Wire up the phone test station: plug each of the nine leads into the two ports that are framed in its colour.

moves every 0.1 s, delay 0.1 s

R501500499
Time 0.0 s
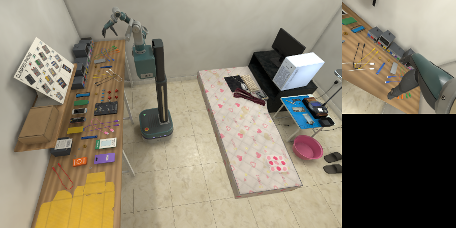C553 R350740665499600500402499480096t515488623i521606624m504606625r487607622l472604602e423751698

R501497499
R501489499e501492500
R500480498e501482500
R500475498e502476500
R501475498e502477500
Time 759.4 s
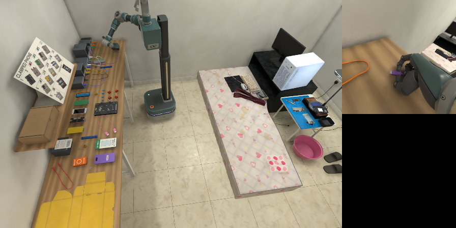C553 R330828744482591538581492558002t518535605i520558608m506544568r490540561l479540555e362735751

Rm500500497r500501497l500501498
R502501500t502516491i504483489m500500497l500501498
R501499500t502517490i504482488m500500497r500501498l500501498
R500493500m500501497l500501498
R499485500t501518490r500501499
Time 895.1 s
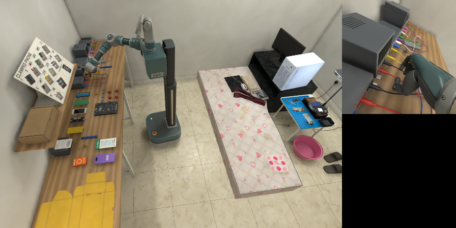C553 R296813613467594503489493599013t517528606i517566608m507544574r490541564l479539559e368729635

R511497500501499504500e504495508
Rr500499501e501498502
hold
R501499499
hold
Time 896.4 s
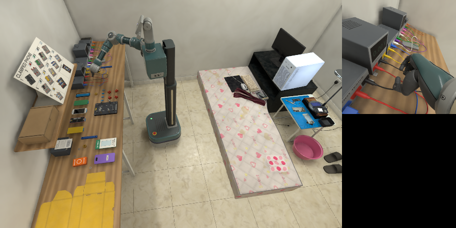C553 R298813607461592506488488599008t518531605i518564607m506544573r490540565l479539559e366729631

R494503455506500502500t500500501i500499501m500500501r500500501l500500501
R494504456505499502500t500501500i500498500l501500500
R492504461505499500500t501505498i501494498m500500498r500501498l500501498
R490506468504500499500t500501500i500498500m500500501r500500501l501500500
R490507477503501498500t500499501i500501501r500500501l500500501
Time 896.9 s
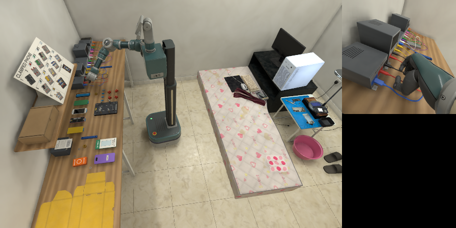C553 R293814588460591513487480597003t518534605i518560606m506543572r490541565l479539558e361735609

R493509485
R496510492501500499500
R498511497
R499508499
R500506499
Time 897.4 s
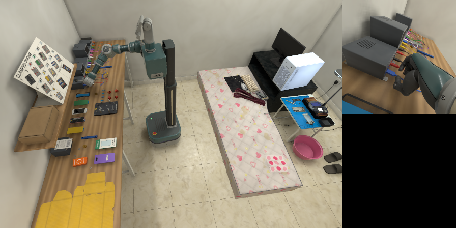C553 R290820583463591516487478597007t518532606i518562608m506543574r490540566l479539560e361740601

hold
R501500500
hold
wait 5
R501500499t500502499i500498499
Rt501506498i501494498m500500498r500500498l500500498
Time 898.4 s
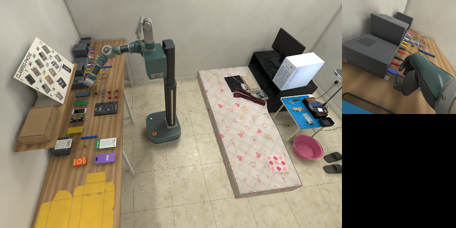C553 R290821583462591516487478597007t518532606i518562608m506543574r490540566l479539560e362741600

R501500498t500505500i501495500m499500500r499500500l500500499
Ri500496501m500500501r500500501
Ri500496501m500500501r500500501l500500501
Ri500495500
Rt500501500i501495500
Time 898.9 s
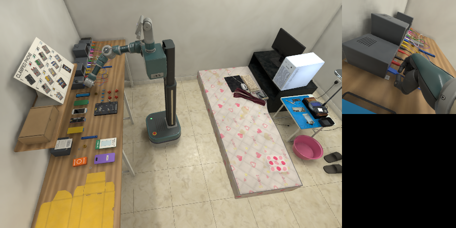C553 R290821582462591516487478597000t518537606i519556608m506543574r490540566l478539559e362741600

Rt500503500i500498500
Rt500502498i501497498
Rt500504498i501495497m500500498r500500498l501500498
Rm500500497r500500497
Rl501500498
Rt501505498i501494497m500500497r500501498l500501498
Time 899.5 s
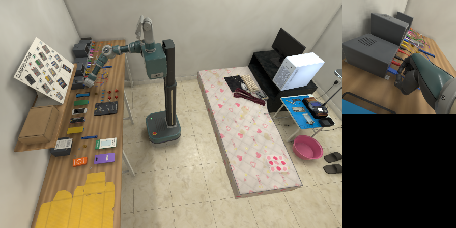C553 R290821583462591516487478597000t518538606i519553608m506543571r490540563l479539557e362741600

Ri501493496r500501498
Rt500506497m500500498r500501498l500501498
R499498500500501500500
R497496500500503500500t501507496i502492495m500500498r500500498
R494496499500505500500
R493497498500505500500t502509496i501490494l500500499
R492498497500503501500
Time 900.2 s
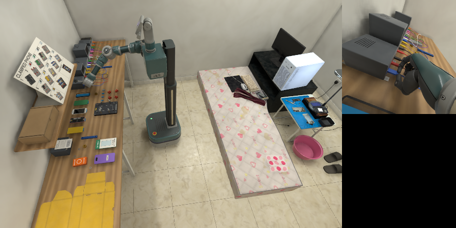C553 R290821583464592518493478597000t518537606i522554609m506543568r490541561l479540555e362743597

Rt501510495i499489493m500501499r500501499l500500499
hold
R494498499t503511494i501488492m500501498r500501498l500500499
hold
R496498499t504510495i502490494m500499500r499500500
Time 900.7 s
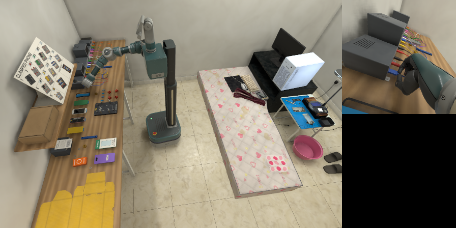C553 R289821583464591519494478597000t516538606i520553608m506545566r490542559l478540554e362743596

R498498499t502505497i500496496m500499504r500498503l501500502
R500499500t502499500i499503499m500500506r500498504l501498503
R501499501t502497501i500506500r500498504l501499506
R502498501t502496501i499506500m500501504r500499503l500499504
Rt501496501i499505501r500500502
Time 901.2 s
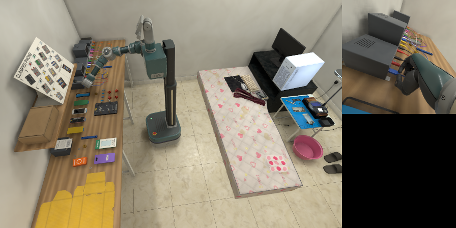C553 R289821583463591518494478597000t517536606i519558608m506544572r490539564l479539559e362742597

Rt501497501i499502500r500500502l500500501
Rt501498501i500499500m500499501
Ri500499500r500501502
Rm500499501r500501501
hold
Rt501500500
hold
Rt501501500
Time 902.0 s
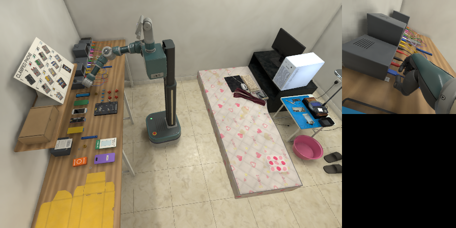C553 R289821583463591518494478597003t518534607i518559608m507543574r490540566l479539560e362742598

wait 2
R503496500t500497501i499504500
R504493501t500496500
R508489504498499500500t499492500i499508500
R513486507496498501500t500498499i500502500
R518484513493497502500t499494500i499505500
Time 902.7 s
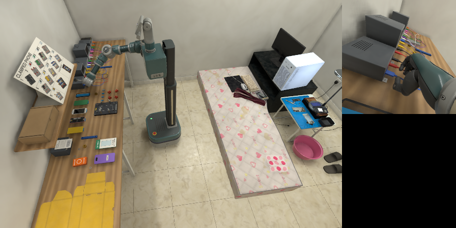C553 R293816585462591514492481598012t518528606i517566608m507543574r490540566l479539560e361738604

R522486517491496502500
R519489516492496502500t499496500
R514493510495497501500
R507496503498498501500i500501500
R503499500
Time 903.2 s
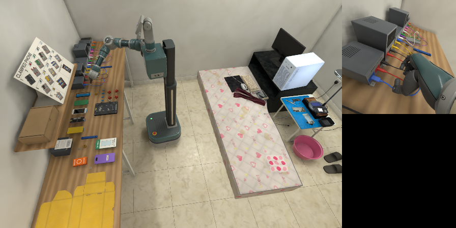C553 R299812590459591503487491599018t517524606i517569608m506543574r490540566l479539560e363731621

hold
hold
hold
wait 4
R506496502
R511493506
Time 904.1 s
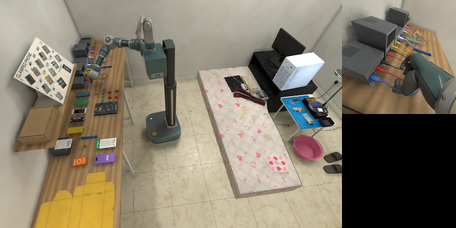C553 R300812591459591503487491599018t517524606i517570608m506543574r490540566l479539560e364731622

R519487512
R526482517t500497500i500503500
R534477522499499500500t499493500i499506500
R538474525499498500500t500498500i500502500
R539472527500497500500t499495500i499505499
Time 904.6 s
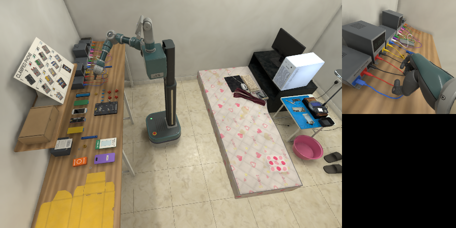C553 R314803600459591501486492599025t516519607i516574608m506543574r490540566l479539560e370724638

R539470526500495501500t500497500
R538469525500493501500t499491506i499509506e531484543
R537469524500493501500t499489513i499512515
R533472522500493501500t500489515i499510515
R528476518500494501500t500493510i500505509
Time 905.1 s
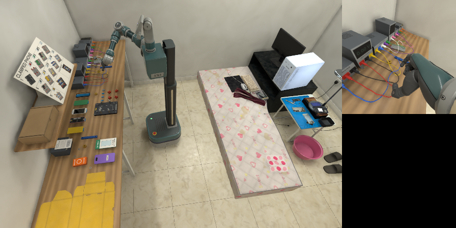C553 R334787613457590496474493596046t516506621i515589623m506543574r490540566l479539560e386717660

R521482513500496501500i500501503
R514488508500497501500
R507494503
Rt499499500
hold
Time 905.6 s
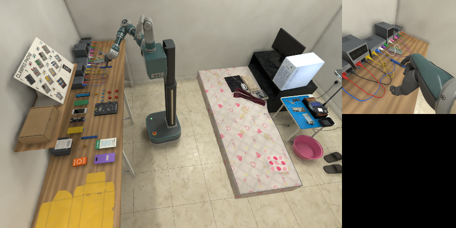C553 R339782616456590494471493595047t515505623i515589624m506543574r490540566l479539560e395717667

hold
hold
hold
hold
hold
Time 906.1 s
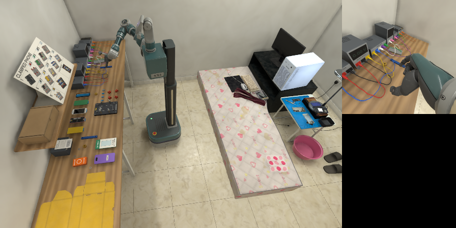C553 R338782616457590494471493595048t515504623i515589624m506543574r490540566l479539560e394717667

hold
hold
hold
hold
hold
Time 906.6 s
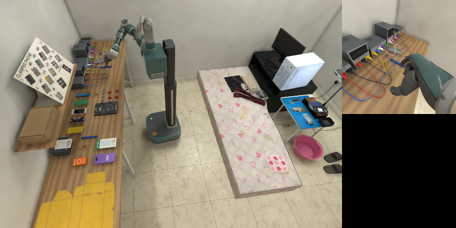C553 R338782616457590494471493595048t515504623i515589624m506543574r490540566l479539560e394718667

done
